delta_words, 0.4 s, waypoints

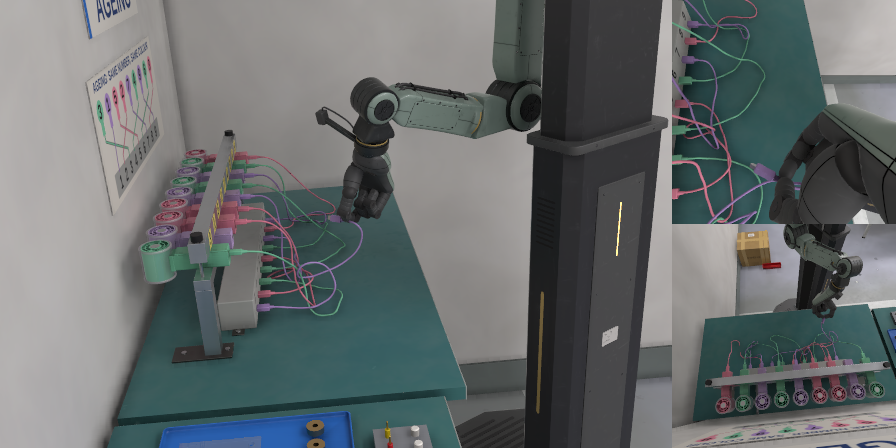R -17 550 1345, -43 85 -29, 41 48 78, 0, tips 22 47 129, 25 64 131, 8 54 76, -13 52 67. Base. Camera 713, -3 38 93, 100 7 0

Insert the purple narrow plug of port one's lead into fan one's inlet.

R right 4 down 7 away 2 cw 7 tipright 1t501505497i501495497m500500500r500500500 B500500500
